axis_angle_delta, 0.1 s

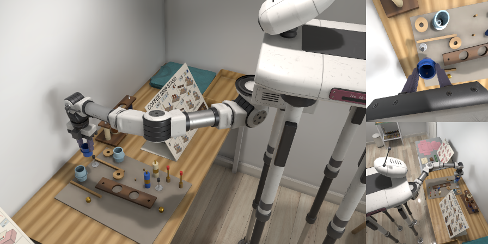R 864 146 157, -1 -1 -100, -99 16 0, 40. Base. Camera 217 1004 1126, 20 -74 -64, -96 -28 1

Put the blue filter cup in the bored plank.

position: 0.0 -5.5 1.1; rotation: -1.00 -0.01 -0.07 0.2; gripper: 3.6
